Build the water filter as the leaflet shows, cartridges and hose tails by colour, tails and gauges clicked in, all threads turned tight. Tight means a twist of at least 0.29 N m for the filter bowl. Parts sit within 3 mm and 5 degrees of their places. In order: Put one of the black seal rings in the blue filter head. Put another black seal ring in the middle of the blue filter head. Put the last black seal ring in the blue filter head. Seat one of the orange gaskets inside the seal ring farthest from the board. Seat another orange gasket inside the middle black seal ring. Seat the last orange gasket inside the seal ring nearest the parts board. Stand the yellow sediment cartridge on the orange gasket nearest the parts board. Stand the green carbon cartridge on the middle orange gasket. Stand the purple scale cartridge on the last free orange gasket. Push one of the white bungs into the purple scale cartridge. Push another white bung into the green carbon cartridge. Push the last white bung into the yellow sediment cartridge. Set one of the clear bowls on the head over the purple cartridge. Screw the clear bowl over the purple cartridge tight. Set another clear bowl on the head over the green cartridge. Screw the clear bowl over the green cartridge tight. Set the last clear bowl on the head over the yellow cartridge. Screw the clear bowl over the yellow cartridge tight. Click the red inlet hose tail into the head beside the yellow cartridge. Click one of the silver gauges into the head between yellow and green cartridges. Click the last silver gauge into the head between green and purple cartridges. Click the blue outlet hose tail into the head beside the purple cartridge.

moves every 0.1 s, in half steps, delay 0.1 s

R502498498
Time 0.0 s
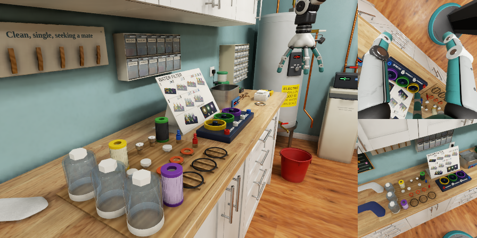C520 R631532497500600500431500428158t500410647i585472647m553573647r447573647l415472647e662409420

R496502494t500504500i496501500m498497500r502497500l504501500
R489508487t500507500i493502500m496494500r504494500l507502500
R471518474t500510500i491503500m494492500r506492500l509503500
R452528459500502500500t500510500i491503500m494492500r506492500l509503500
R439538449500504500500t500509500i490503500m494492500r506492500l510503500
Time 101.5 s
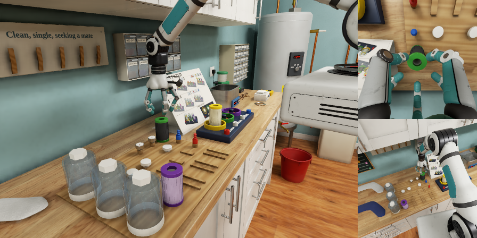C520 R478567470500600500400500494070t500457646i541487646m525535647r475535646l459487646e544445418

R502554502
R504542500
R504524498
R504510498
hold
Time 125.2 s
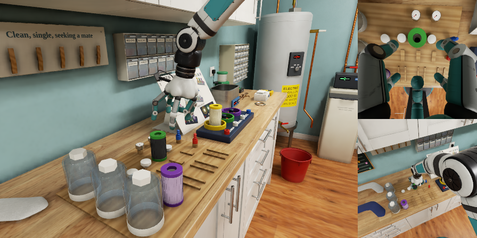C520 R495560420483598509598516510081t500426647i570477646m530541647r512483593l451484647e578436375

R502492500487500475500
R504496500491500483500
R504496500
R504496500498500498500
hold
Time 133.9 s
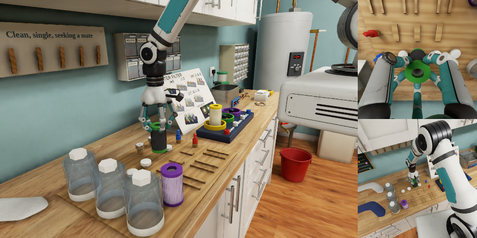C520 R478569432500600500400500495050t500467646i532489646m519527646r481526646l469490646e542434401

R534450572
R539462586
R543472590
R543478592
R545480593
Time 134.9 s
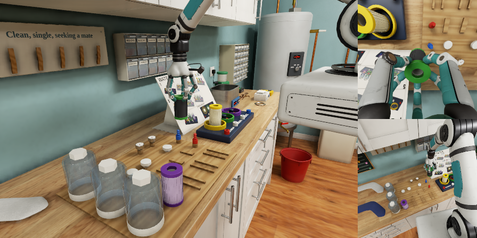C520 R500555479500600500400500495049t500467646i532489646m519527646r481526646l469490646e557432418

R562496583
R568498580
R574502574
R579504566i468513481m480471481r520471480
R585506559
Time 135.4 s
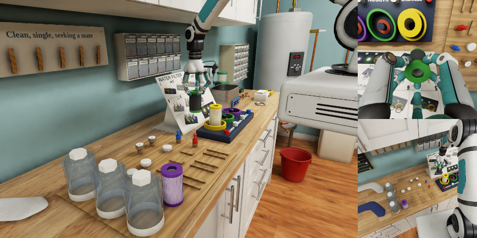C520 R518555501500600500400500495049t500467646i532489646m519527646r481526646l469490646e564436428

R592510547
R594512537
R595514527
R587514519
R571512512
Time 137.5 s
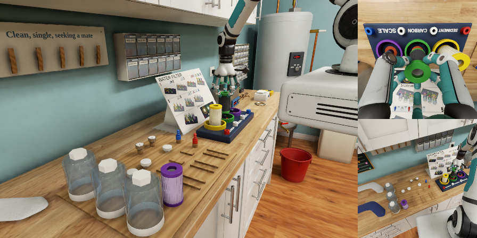C520 R554562514500600500400500495050t500467646i532489646m519527646r481526646l469490646e580437437

R502518498
R502524498
R502522500
R502524498
R502524498
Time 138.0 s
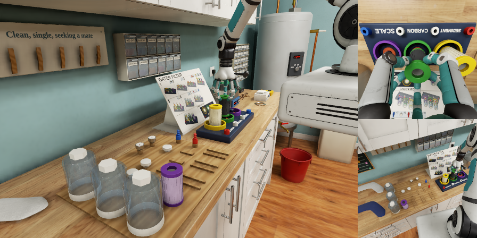C520 R554567514500600500400500495050t500467646i532489646m519527646r481526646l469490646e579439439

R500520498
R500514498
hold
R502502498
hold
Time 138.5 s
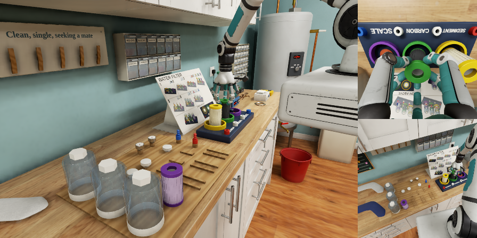C520 R554571514500600500400500495050t500467646i532489646m519527646r481526646l469490646e579442441

hold
Rt500512495i483508493m490484493r511484493l518506493
R502500498t500501500i499500500m500499500r500499500l501500500
Rt500499500i501500500m500501500r500501500l499500500
R502498498
Rt500500499m500500499r500500499
R502494498t500499500i500500499l500500499
R502484498t500495500i504499500m503503500r497503500l496498500
R500470496t500491500i508498500m505506500r494508500l492497500
R500448494t500493500l492497500
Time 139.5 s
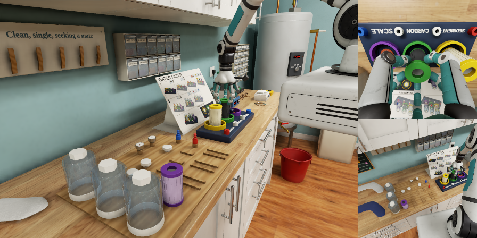C520 R554570514500600500400500495056t500463646i535488646m521530646r479529646l466489646e579441440

R497432488t500497500i503499500r497504500l495499500
R490436469m501501500l499500500
R479450449
R468466428498502500500
R463480412498506500500
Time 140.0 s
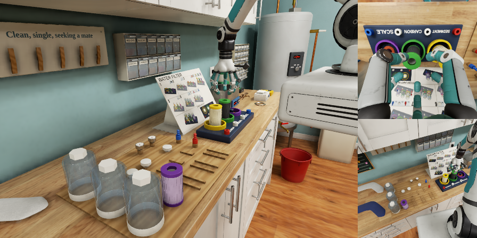C520 R552555508500600501400500495071t500457646i541487646m525535646r475535647l459487646e580431431

R459490402500508500500
R459496402500512500500
R459500402498514500500
R459504402498516500500
R459506404500518502500
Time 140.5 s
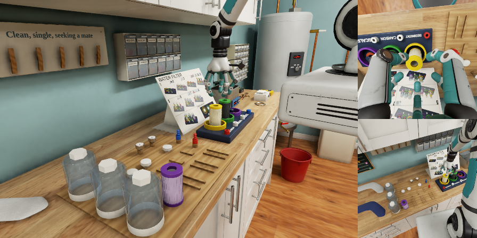C520 R540553482500600500400500504070t500457646i541487646m525535646r475535647l459487646e577421417

R461506404500518502500
R461506404498518500500
R461506404498518500500
R459508404500518502500
R459508404500516502500
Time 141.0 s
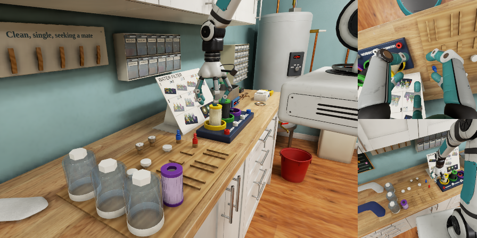C520 R528555455501600500402500521070t500457646i541487646m525535646r475535647l459487646e573416405

R461508404498514500500
R461510404498514500500
R461510404498512502500
R461510404498510502500
R461508406498508502500
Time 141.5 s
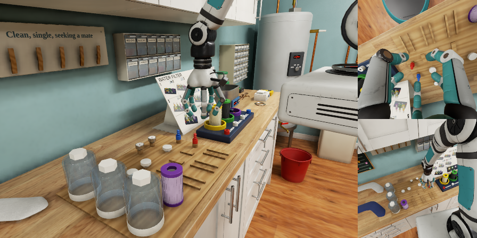C520 R516558429501600501406500535070t500457646i541487646m525535646r475535647l459487646e568414394

R461510406498506502500
R461510404498504500500
R461510404
R461510404500502502500
R461510406
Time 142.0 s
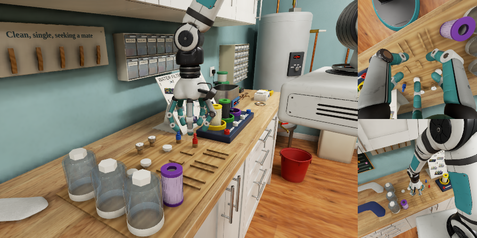C520 R505561402501600500408501540070t500457646i541487646m525535646r475535647l459487646e561415385

R461508408
R463510410
R468508422
R475506439
R484502459
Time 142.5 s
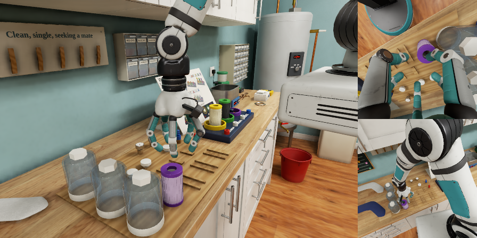C520 R494564377500600501409500540070t500457646i541487646m525535646r475535647l459487646e553419374

R493500478
R499500490498500500500
hold
hold
hold
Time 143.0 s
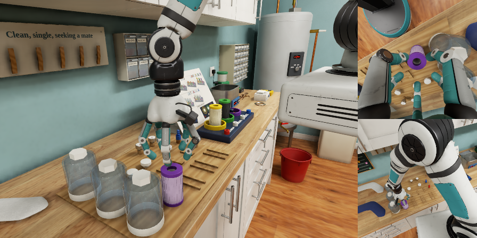C520 R491565371500600500409500540070t500457646i541487646m525535646r475535647l459487646e551420372

hold
hold
R504498502
R506498504
hold
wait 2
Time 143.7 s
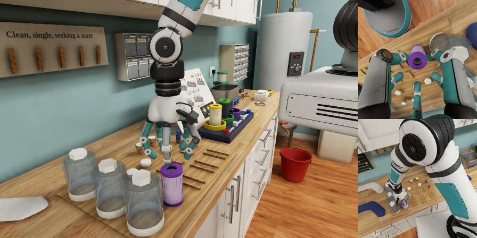C520 R491565372500600500409500540070t500457646i541487646m525535646r475535647l459487646e551420372

hold
R502498500
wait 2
R504514500
R504532500
R502546500
R502552500
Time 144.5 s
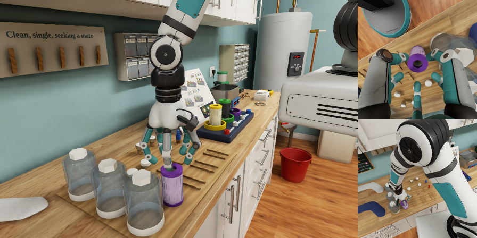C520 R491570372500600500409500540070t500457646i541487646m525535646r475535647l459487646e549422372

R502542500
R504526500
R504510500
hold
R502498500
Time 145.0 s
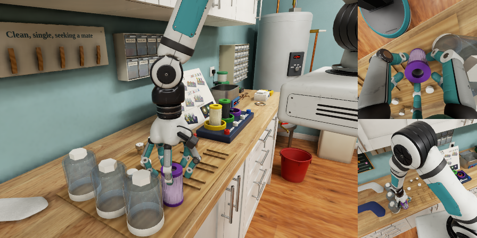C520 R491578371500600500409500540070t500457646i541487646m525535646r475535647l459487646e542427372

hold
Rm499499500r501499500l501500500
Rt500504500i496501500m497496500r503496500l504501500
hold
Rm498496500r503496500l504501500
Rt500503500i497501500m498496500r503496500l504501500
Rt500503500i497501500m498497500r503496500l504501500
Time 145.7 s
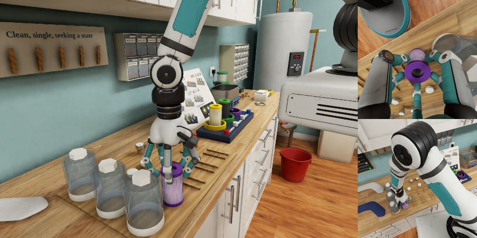C520 R491579371500600500409500540061t500461646i538488646m523531646r478531647l464488646e542427372

Rt500503500i497501500m497497500r503496500l504502500
Rt500503500i497501500m497497500r503496500l504502500
Rt500503501i496501501m497497501r500499500l504502501
Rt500503499i495502498m497495498r504494497l505502498
Rt500513495i482506492m488484491r512483491l518506491
Rt500521490i470510484m481474483r520473483l530510483
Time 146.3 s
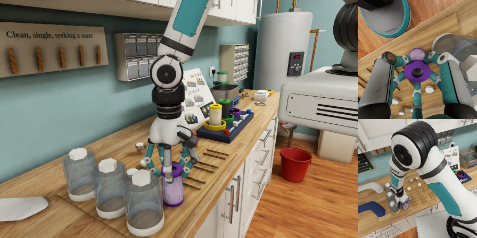C520 R491578371500600500409500540053t500465646i534489646m520527647r480527646l468489647e542427372

R502496500t500524488i467511482m480473481r521472480l533511481
R502484500r520472481l532511481
R506468502
R515450511i468510483
R525438525
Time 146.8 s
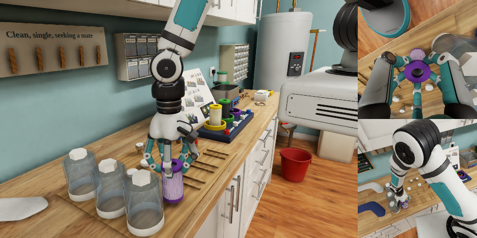C520 R492574372500600500409500540050t500466645i533490645m519526646r482526646l469489646e544425372

R544442546
R559454565500498500500
R568466576500496500500
R572476580500494500500
R574482582502492500500
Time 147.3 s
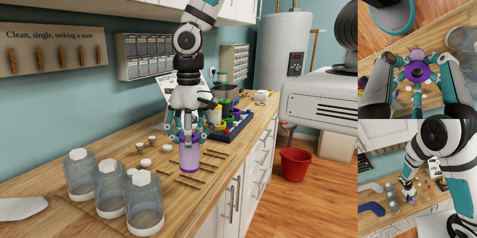C520 R505562388499600499408500539050t500466645i533490645m519526646r482526646l469489646e560415378

R574484582502492498500
R574486582500490498500
R572490584500488498500
R571492586502486500500i468509482r519472481l531512481
R571492586502486500500
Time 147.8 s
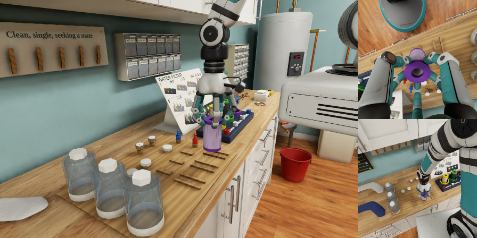C520 R525558410500600499404500529050t500466645i533490645m519526646r482526646l469490646e573410385

R571492586502486498500
R571494586502486498500
R569494588502484500500
R567494590502484500500
R567496590502486498500
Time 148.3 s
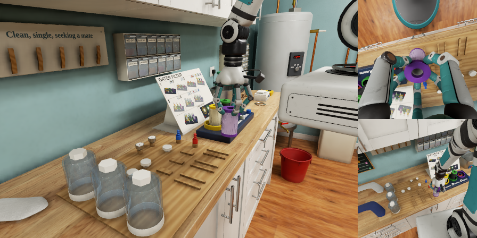C520 R544557434499600499401499516050t500466645i533490645m519526646r482526646l469490646e582409392

R565498592502486498500
R563498594502486498500
R559498595500486498500
R555500597500488498500
R553502599502490498500
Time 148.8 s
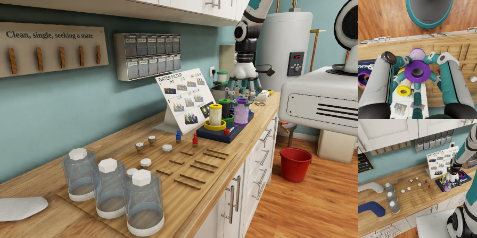C520 R560556459500600499400500503050t500466645i533490645m519526646r482526646l469490646e586411403

R549502601502492500500
R543502602502492500500i468508483l531512482
R534504604
R528506606502496498500
R518506607
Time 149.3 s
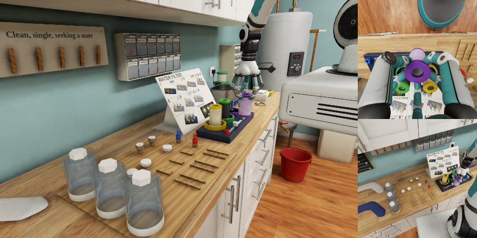C520 R572558487500600499400500496050t500466645i533489645m519526646r482526646l469490646e589419419

R510504607502498500500
R502506606
R496506606
R490506604
R487506599
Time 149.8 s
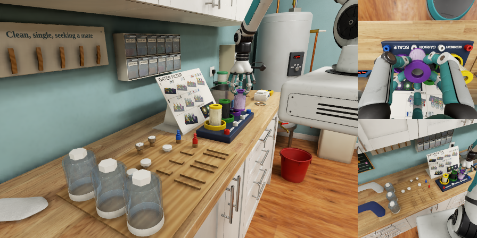C520 R573560517500600500400500495050t500466645i533489645m519526646r482526646l469490646e589433436

R485506585
R488504567r518472482
R492500546
R495498526
R497498510
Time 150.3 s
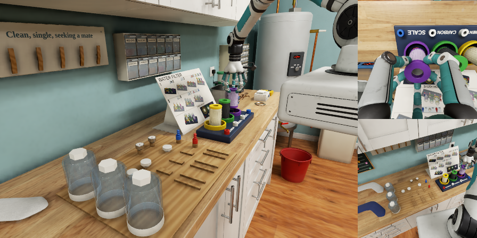C520 R570562537500600500400500495050t500466645i533489645m519526646r481526646l469490646e587450448

hold
hold
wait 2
R498496496
R496496494
R498496496
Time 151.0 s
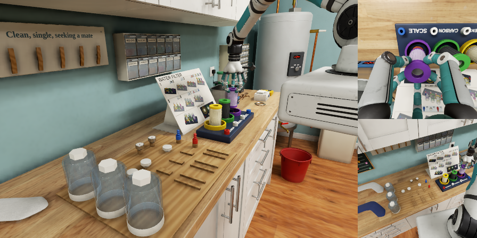C520 R569562537500600500400500495050t500466645i533489645m519526646r481526646l469490646e587451449

hold
hold
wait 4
R500508496
R500518498
R500524498
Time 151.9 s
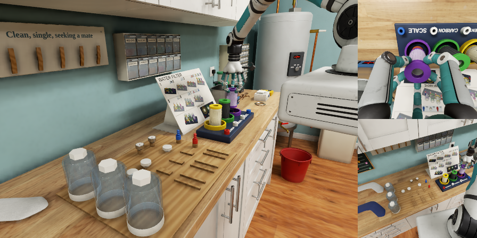C520 R569562537500600500400500495050t500466645i533489645m519526646r481526646l469490646e587451449

R500522498
R500522496i467507482r517471482
R500522498
R500520498
R500514496
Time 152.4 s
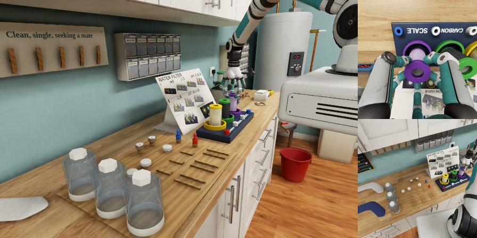C520 R569570537500600500400500495050t500466645i533489645m519526646r481526646l469490646e586455451

R500506496
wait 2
Rt500512495i482504493m489486493r509485493l517507493
R500500498t500501500i499500500m500499500r500499500l501500500
R500498498t500499500i501500500m500501500r500501500l499500500
R502498496
R502498496t500500499m500500499r500500499
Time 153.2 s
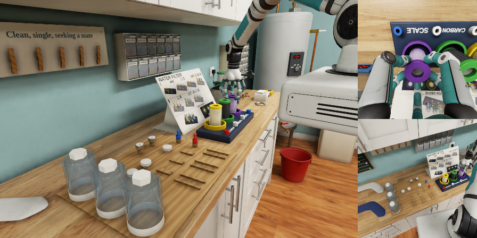C520 R569571537500600500400500495054t500464646i535489646m520528646r480528646l467489646e586456451

R500494496t500499500i500499500r499500500l500500499
R500484498t500495500i504498500m503503500r497503500l496499500
R500468498t500492500i507497500m505507500r494507500l492498500
R498446494t500494501m505507501l492498501
R493432490t500498501i503499501m503504501r497504501l495499501
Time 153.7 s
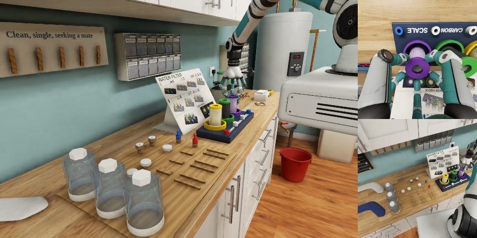C520 R569567537500600500400500495065t500458646i539487646m524532646r476532646l462488646e586454450

R479434479
R464450464498498500500
R445468449498496500500
R429482438500494500500
R422492430500490500500
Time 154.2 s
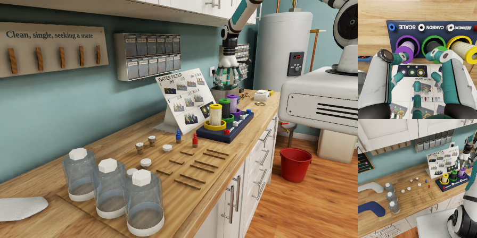C520 R559554528500600500400500493070t500457647i541486647m526535647r474535647l459487647e584443443

R424500426500486500500
R424506428500484500500
R424510428500482500500
R426514426498480500500
R428516426498480502500
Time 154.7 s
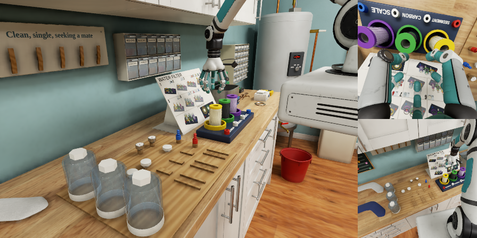C520 R537555509501600500402501478070t500457647i541486647m526535647r474535647l459487647e574435433

R430518426500482502500
R432522424500482500500
R432524424500484500500
R434526424500486502500
R438530423500488502500
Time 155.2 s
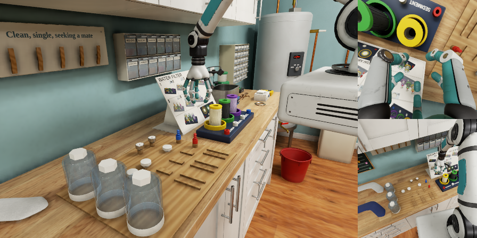C520 R517562489500600500407501462070t500457647i541486647m526535647r474535647l459487647e564433426

R440532423500490500500
R442532421498492500500
R442534421498494502500
R444536421500496502500
R446536421
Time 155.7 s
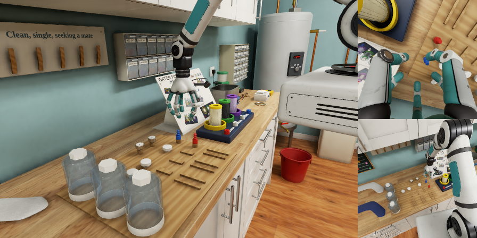C520 R500571467500600500411500455070t500457647i541486647m526535647r474535647l459487647e554435419

R448536423
R450536425
R457530436
R469524448
R480514467
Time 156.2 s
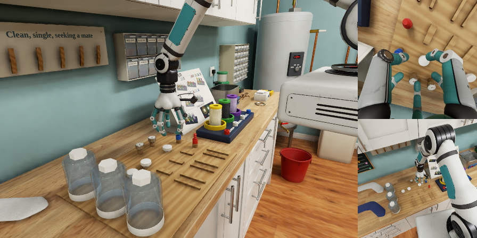C520 R486581447500600500411501455070t500457647i541486647m526535647r474535647l459487647e543440412

R489508479
hold
R502500498
hold
hold
hold
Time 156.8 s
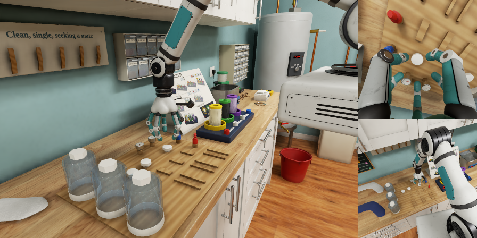C520 R484583444500600500411500455070t500457647i541486647m526535647r474535647l459487647e540442410

hold
R504498500
hold
R504498502
hold
R504498500
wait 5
R504506500
R504518500
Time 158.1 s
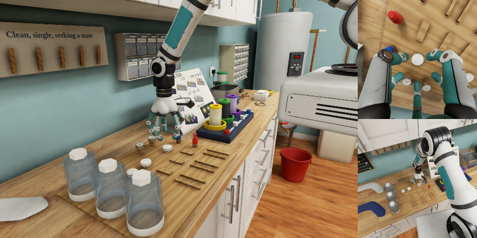C520 R484583444500600500411500455070t500457647i541486647m526535647r474535647l459487647e540442410

R502534500
R502546498
R502546498
R504538500
R504524500
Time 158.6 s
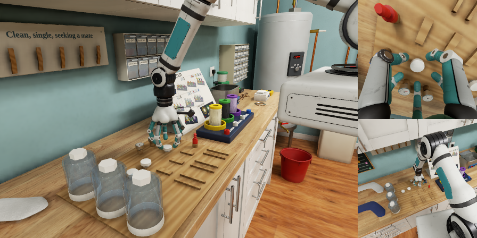C520 R484593444500600500411500455070t500457647i541486647m526535647r474535647l459487647e536448412

R504512500
hold
R502500500
hold
hold
Rt500502500i498501500m498498500r502498500l502500500
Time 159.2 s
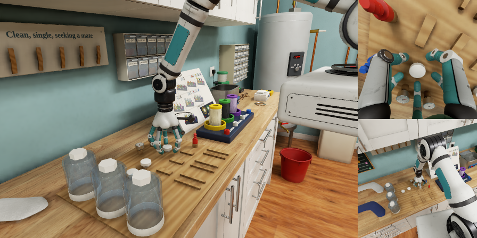C520 R484597444500600500411500455070t500457647i541486647m526535647r474535647l459487647e535451413

Rt500505500i495502500m497496500r504495500l506501500
Rt500505500m497496500
Rt500505500i495502500m497496500r504495500l505502500
Rt500505500i495502500m497496500r504495500l505502500
Rt500505500i495502500m497496500r504495500l505502500
Rt500505500i495502500m497496500r504495500l506502500
